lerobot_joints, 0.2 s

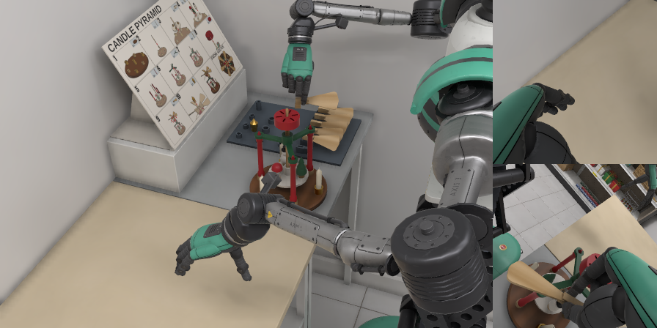R joints 33 51 -31 97 94 -91 -74, 408 -225 246, 2 -1 -100, -23 97 -1, 0, tips 15 36 124, 16 56 126, 6 45 63, -10 43 56, -22 42 51. L joints 63 92 -86 122 49 -42 49, 405 358 227, -1 0 -100, -100 0 1, 96, tips 15 12 123, 21 -106 124, 4 -106 125, -13 -107 122, -28 -104 102. Torso joints 441. Base. Camera 45 1028 1075, 31 -72 -62, -93 -35 -6
{"right_j1.pos": 32.9, "right_j2.pos": 50.8, "right_j3.pos": -31.2, "right_j4.pos": 96.9, "right_j5.pos": 93.8, "right_j6.pos": -91.0, "right_j7.pos": -74.4, "right_grip.pos": 0, "right_thumb_x.pos": 15.2, "right_thumb_y.pos": 36.0, "right_thumb_z.pos": 124.2, "right_index_x.pos": 16.0, "right_index_y.pos": 55.6, "right_index_z.pos": 125.7, "right_middle_x.pos": 6.3, "right_middle_y.pos": 45.1, "right_middle_z.pos": 63.0, "right_ring_x.pos": -10.3, "right_ring_y.pos": 42.6, "right_ring_z.pos": 56.2, "right_little_x.pos": -21.9, "right_little_y.pos": 41.6, "right_little_z.pos": 51.4, "left_j1.pos": 63.1, "left_j2.pos": 92.0, "left_j3.pos": -86.2, "left_j4.pos": 122.3, "left_j5.pos": 49.4, "left_j6.pos": -41.5, "left_j7.pos": 49.3, "left_grip.pos": 100, "left_thumb_x.pos": 15.0, "left_thumb_y.pos": 12.0, "left_thumb_z.pos": 123.1, "left_index_x.pos": 21.1, "left_index_y.pos": -105.6, "left_index_z.pos": 124.2, "left_middle_x.pos": 4.0, "left_middle_y.pos": -106.2, "left_middle_z.pos": 125.3, "left_ring_x.pos": -12.5, "left_ring_y.pos": -106.9, "left_ring_z.pos": 121.5, "left_little_x.pos": -28.1, "left_little_y.pos": -104.4, "left_little_z.pos": 102.2, "t1.pos": 441.3, "forward.pos": 0.0, "left.pos": 0.0, "turn_left.pos": 0.0}

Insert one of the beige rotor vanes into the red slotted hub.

{"right_j1.pos": 39.1, "right_j2.pos": 45.9, "right_j3.pos": -34.1, "right_j4.pos": 98.5, "right_j5.pos": 94.7, "right_j6.pos": -97.4, "right_j7.pos": -72.8, "right_grip.pos": 0, "right_thumb_x.pos": 17.1, "right_thumb_y.pos": 50.2, "right_thumb_z.pos": 119.5, "right_index_x.pos": 18.9, "right_index_y.pos": 40.8, "right_index_z.pos": 120.0, "right_middle_x.pos": 6.3, "right_middle_y.pos": 44.5, "right_middle_z.pos": 63.5, "right_ring_x.pos": -10.3, "right_ring_y.pos": 43.6, "right_ring_z.pos": 55.7, "right_little_x.pos": -21.3, "right_little_y.pos": 41.1, "right_little_z.pos": 51.7, "left_j1.pos": 63.1, "left_j2.pos": 92.0, "left_j3.pos": -86.2, "left_j4.pos": 122.3, "left_j5.pos": 49.4, "left_j6.pos": -41.5, "left_j7.pos": 49.3, "left_grip.pos": 100, "left_thumb_x.pos": 15.0, "left_thumb_y.pos": 12.0, "left_thumb_z.pos": 123.1, "left_index_x.pos": 21.1, "left_index_y.pos": -105.6, "left_index_z.pos": 124.2, "left_middle_x.pos": 4.0, "left_middle_y.pos": -106.2, "left_middle_z.pos": 125.3, "left_ring_x.pos": -12.6, "left_ring_y.pos": -106.9, "left_ring_z.pos": 121.5, "left_little_x.pos": -28.1, "left_little_y.pos": -104.4, "left_little_z.pos": 102.2, "t1.pos": 441.2, "forward.pos": 0.0, "left.pos": 0.0, "turn_left.pos": 0.0}
